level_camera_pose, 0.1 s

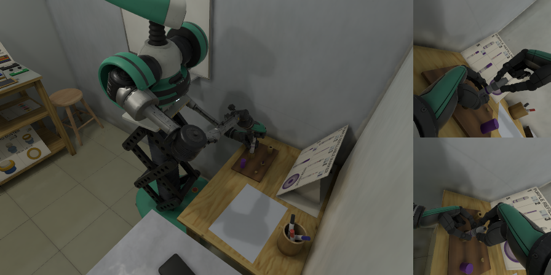R 247 778 884, 6 100 3, 90 -7 44, 5, tips 11 30 125, 20 55 126, 6 45 69, -10 42 62, -22 41 56. L 248 834 887, 25 0 -97, -97 -1 -25, 15, tips 15 -29 124, 24 -59 126, 6 -59 126, -10 -43 56, -22 -42 51. Base. Camera 916, 1 66 75, 100 -1 0
R562695471506600503590493544005t500500500i500500500m500500500r500500500l500500500 L562708472525500403403499475015t500500500i500500500m500500500r500500500l500500500 B500500500

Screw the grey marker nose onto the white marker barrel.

R562695471506600503590493544000t508510497i498491497r500500499 L562708472525500403403499475000t502483495i498510496m499510495r500501500
